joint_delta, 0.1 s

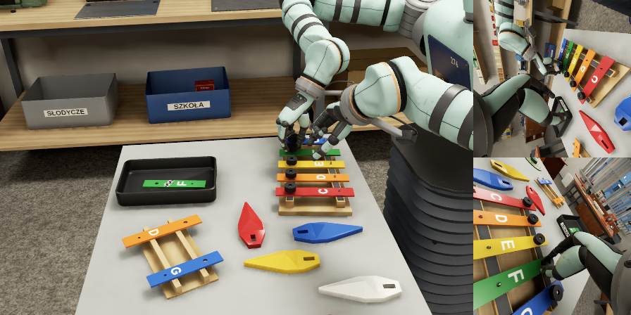R joints 107 44 -84 119 80 -85 108, 483 25 849, -2 0 -100, 91 41 -1, 9, tips 13 24 104, 13 53 105, 5 37 52. L joints 53 95 -22 130 119 -54 -37, 480 210 952, 57 -3 -82, 4 100 0, 23, tips 12 -15 104, 13 -64 105, 6 -37 62. Torso joints 129. Camera 669 954 1395, -6 -85 -52, -100 9 -4

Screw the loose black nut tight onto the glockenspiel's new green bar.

R587416431459630324871491t501508498i501493498m500500501 L500500500500501500500501t500500500m500500499
